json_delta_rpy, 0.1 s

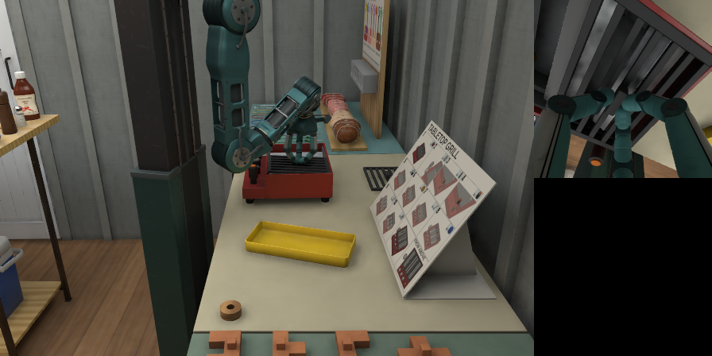R 183 238 119, -8 3 -100, 25 -97 -5, 7, tips 0 -20 153, 7 4 148, -7 4 148. Base. Camera 472 -1066 627, -27 88 -39, 96 28 -3

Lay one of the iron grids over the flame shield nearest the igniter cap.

{"arm": {"position": {"x": -1.5, "y": -0.7, "z": -2.1}, "rotation": {"roll": 0.1, "pitch": -0.7, "yaw": -0.4}, "grip": 0.00}}
